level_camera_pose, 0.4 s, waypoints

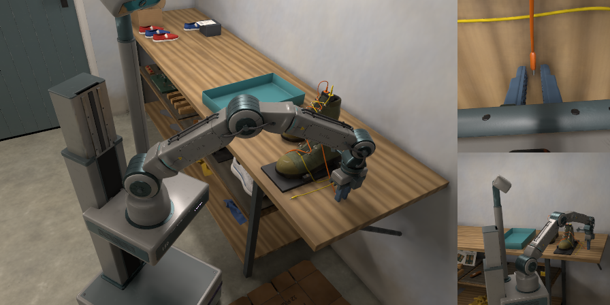R 405 808 792, 0 100 1, 88 -1 47, 17. Base. Camera 820, 2 62 78, 100 -4 0
R601702448500600501588499547017 B500500500

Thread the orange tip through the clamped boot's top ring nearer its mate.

R598702456500600501591500542017
